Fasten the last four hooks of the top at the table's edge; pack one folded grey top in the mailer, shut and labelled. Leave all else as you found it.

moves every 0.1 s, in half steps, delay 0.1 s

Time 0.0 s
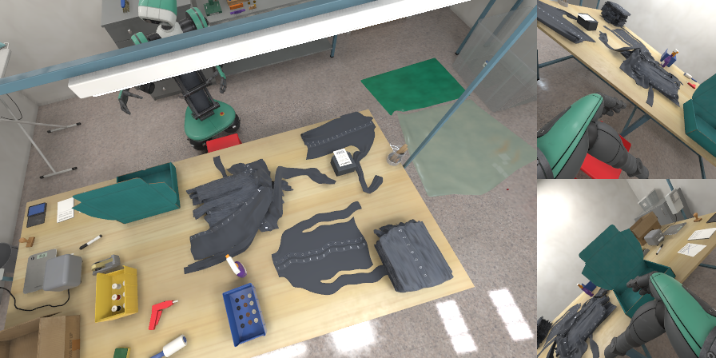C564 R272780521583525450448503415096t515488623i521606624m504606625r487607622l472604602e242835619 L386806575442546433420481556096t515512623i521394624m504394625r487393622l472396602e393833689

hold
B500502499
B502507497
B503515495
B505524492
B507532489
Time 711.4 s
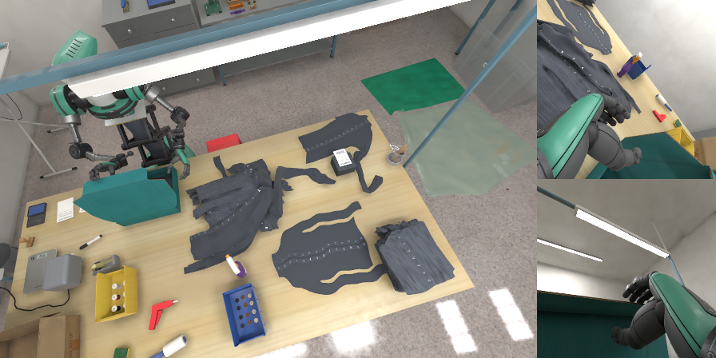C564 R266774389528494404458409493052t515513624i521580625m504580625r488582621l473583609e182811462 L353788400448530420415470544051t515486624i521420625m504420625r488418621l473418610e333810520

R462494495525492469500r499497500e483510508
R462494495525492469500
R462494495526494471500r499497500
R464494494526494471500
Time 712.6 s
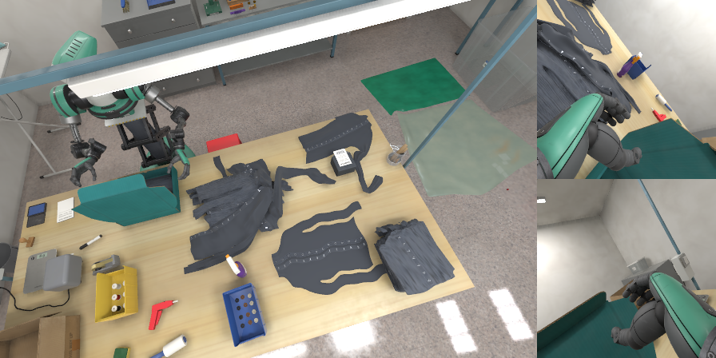C564 R245772387547518414423461450052t515513624i521580625m504580625r487580622l473583609e175817467 L353788400448530420415470544051t515486624i521420625m504420625r488418621l473418610e333810520

R462492497526492471500e498506507
R462494497526492471500e499506506
R463494493524492472500e499504504
R462500487524490473500
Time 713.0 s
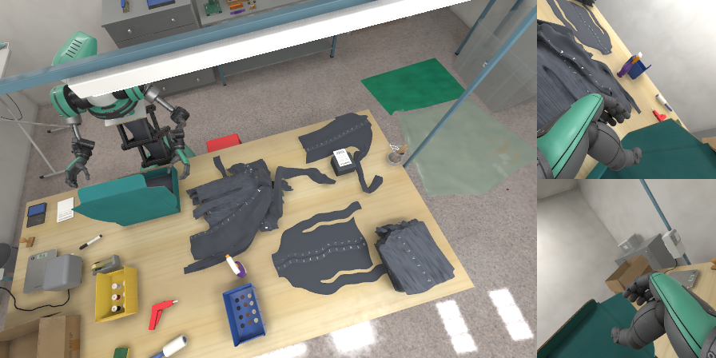C564 R238770386557522421420490440052t515513624i521580625m504580625r488581621l473583609e175819469 L353788400448530420415470544051t515486624i521420625m504420625r488418621l473418610e333810520

R460516471523484478500
R457532451523476484500
R457546432520470489500
R457550424518468491500
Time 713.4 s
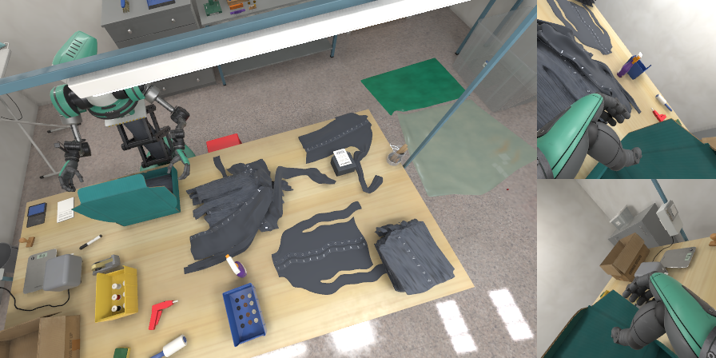C564 R232772382566524429426511434052t515513624i521580625m504580625r488581621l473583609e172820470 L353788400448530420415470544051t515486624i521420625m504420625r488418621l473418610e333810520

R458556420517466494500
R458556422517466494500e451474483
R463550431515470494500
R468538444511478495500
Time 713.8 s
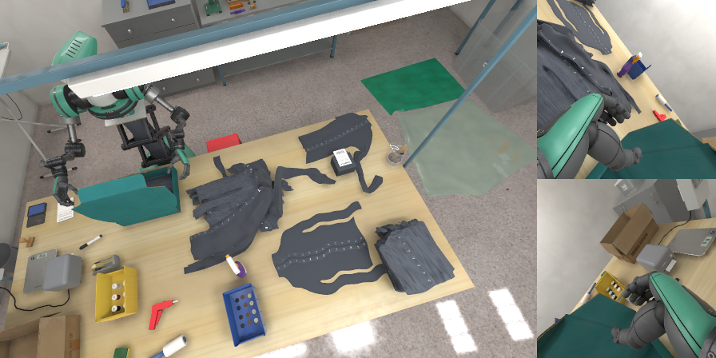C564 R223784366584527452446526420052t515513624i521580625m504580625r488581621l473583609e163817468 L353788400448530420415470544051t515486624i521420625m504420625r488418621l473418610e333810520

R482522467506488499500
R493508487502494500500
hold
hold
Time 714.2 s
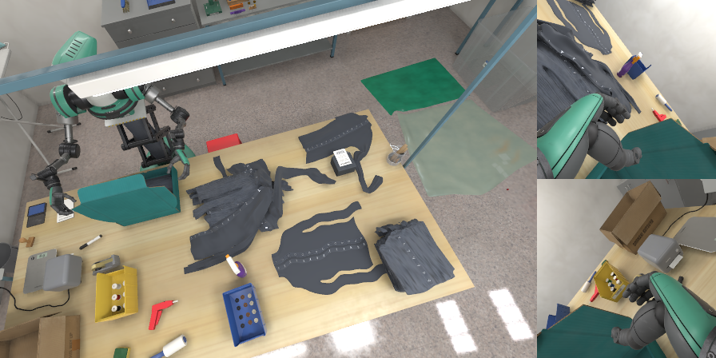C564 R219789359589527463456532416052t515513624i521580625m504580625r488581621l473583609e159813466 L353788400448530420415470544051t515486624i521420625m504420625r488418621l473418610e333810520

hold
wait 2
R502502501
hold
hold
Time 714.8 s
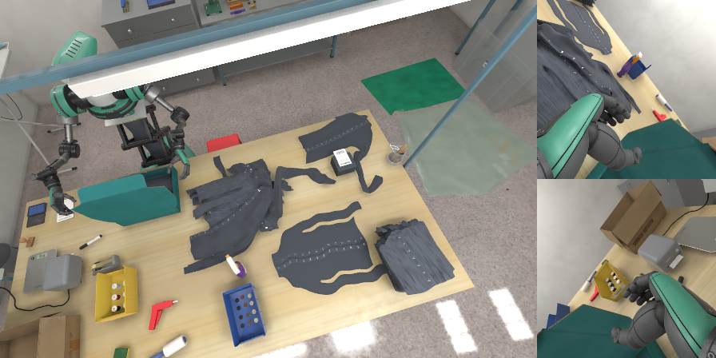C564 R219789359589527463456532416052t515513624i521580625m504580625r488581621l473583609e159813466 L353788400448530420415470544051t515486624i521420625m504420625r488418621l473418610e333810520

hold
R513504493500498498500 L497504478500506502500
R527510483501496498500 L493510456499514504500
R539514476501494496500 L491516438498518507500
